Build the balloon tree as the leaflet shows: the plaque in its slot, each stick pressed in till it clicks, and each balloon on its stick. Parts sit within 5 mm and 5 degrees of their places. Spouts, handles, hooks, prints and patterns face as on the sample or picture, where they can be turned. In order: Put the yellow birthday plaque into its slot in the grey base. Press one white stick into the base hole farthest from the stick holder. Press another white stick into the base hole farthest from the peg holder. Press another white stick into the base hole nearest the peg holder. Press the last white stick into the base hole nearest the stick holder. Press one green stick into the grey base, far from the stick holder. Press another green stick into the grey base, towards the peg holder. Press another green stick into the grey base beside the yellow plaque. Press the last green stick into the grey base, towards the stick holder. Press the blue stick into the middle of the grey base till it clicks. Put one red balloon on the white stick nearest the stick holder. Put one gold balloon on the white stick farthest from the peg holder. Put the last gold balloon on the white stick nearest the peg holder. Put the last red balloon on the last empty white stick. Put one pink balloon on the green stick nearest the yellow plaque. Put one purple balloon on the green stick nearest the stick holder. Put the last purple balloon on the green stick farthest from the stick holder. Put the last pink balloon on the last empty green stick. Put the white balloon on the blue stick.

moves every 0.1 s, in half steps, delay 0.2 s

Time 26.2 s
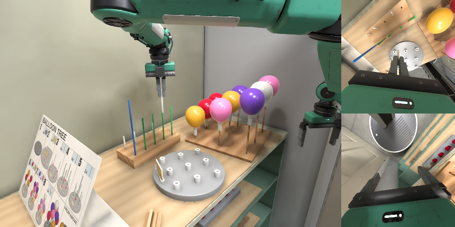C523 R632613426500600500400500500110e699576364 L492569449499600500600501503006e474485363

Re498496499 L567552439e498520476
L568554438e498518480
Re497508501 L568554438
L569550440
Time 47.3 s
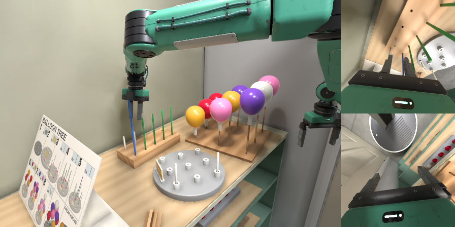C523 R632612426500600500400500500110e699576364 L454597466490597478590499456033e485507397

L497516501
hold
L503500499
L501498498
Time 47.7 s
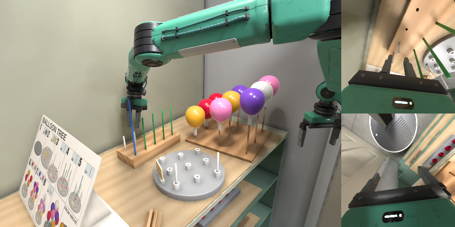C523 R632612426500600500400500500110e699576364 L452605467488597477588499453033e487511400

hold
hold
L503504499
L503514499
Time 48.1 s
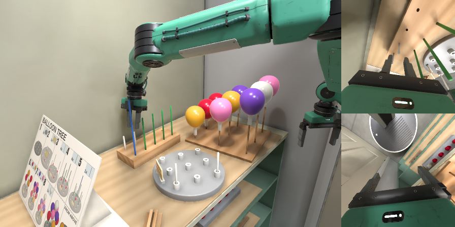C523 R632612426500600500400500500110e699576364 L452605467488597477588500453033e487511400

L503526499
L504536500
L504540500
L503536499
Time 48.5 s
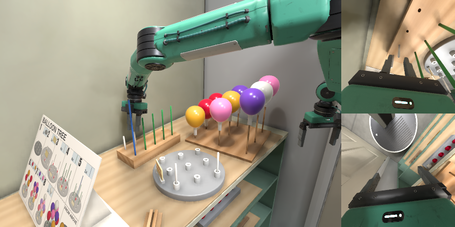C523 R632612426500600500400500500110e699576364 L452612467488597477588500453033e489515402

L503526499
L504516498
hold
hold
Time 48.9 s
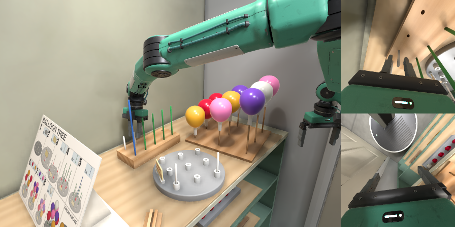C523 R632612426500600500400500500110e699576364 L452618467488597477588500453033e491520404

L503496499499500502467
hold
hold
hold
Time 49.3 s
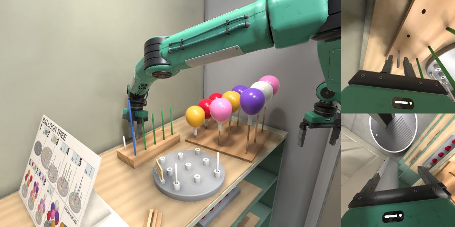C523 R632612426500600500400500500110e699576364 L452618467488596477588500453009e492520404

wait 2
L503490499
L503482499
L503468499
L503456499
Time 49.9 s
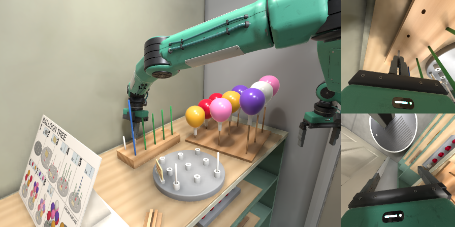C523 R632612426500600500400500500110e699576364 L452617467488596477588500453006e491519404

L505440499
L510426499e479446481
L514414496501498498500
L517408494
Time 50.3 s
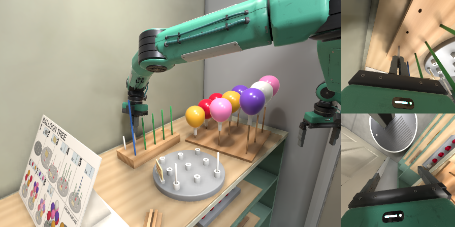C523 R632613426500600500400500500110e699576364 L452606467487596477588500453006e486510400

L523402492500496500500
L527400493
L530398492498496499500
L535402490498494499500
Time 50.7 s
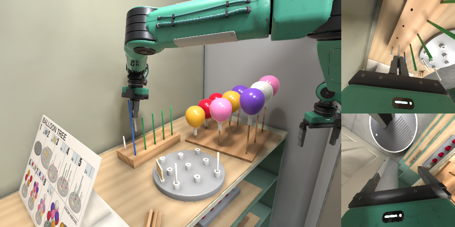C523 R632612426500600500400500500110e699576364 L456586466488597478589501454006e481497392

L544414488
L556430483500496500500
L568452481500494500500
L579478478
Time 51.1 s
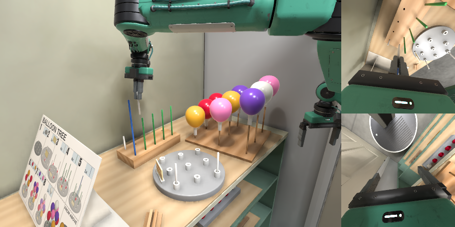C523 R632613426500600500400500500110e699576364 L464566463489597477590500457006e479487385

L583508476498496499500e497496489
L585532477499496497500e498504492
L584550479501496498500
L580564477500494500500
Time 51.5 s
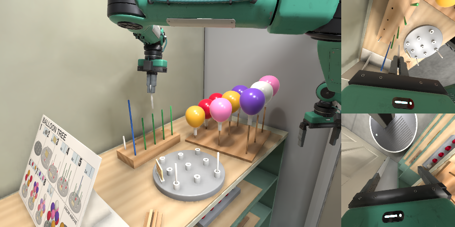C523 R632613426500600500400500500110e699576364 L480564458489597476592500460006e478486382

L576570477
L574572480500496500500
L574572480500496500500
L575572478500496500500
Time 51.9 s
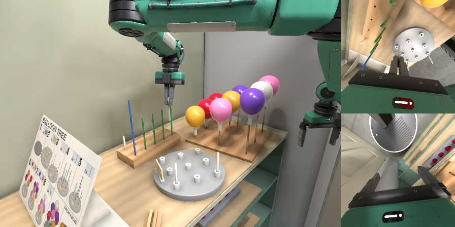C523 R632612426500600500400500500110e699576364 L497579453490597476593500463006e478493384

L572572479500496500500
L568566481501496498500e511532525
L557554484503496499500
L546542487
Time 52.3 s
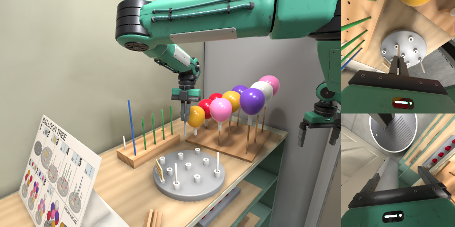C523 R632612426500600500400500500110e699576364 L513595449491597476594500466006e480501389

L531530490500498500500
L519516495
L511506497
L506500497
